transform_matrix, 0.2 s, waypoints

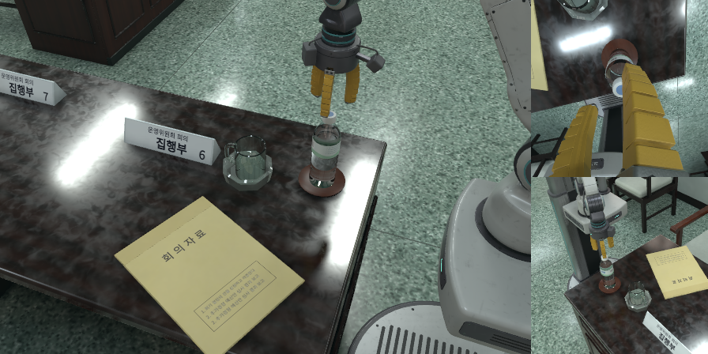R 451 -172 244, 0 0 -100, 0 -100 0, 61. Camera 295 645 844, 24 -66 -71, -94 -35 0
matrix: 1.000 0.001 -0.001 0.451 0.001 -1.000 0.001 -0.172 -0.001 -0.001 -1.000 0.244; gripper: 0.061

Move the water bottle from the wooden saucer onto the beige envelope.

matrix: 1.000 0.000 0.000 0.451 0.000 -1.000 -0.001 -0.175 0.000 0.001 -1.000 0.242; gripper: 0.060
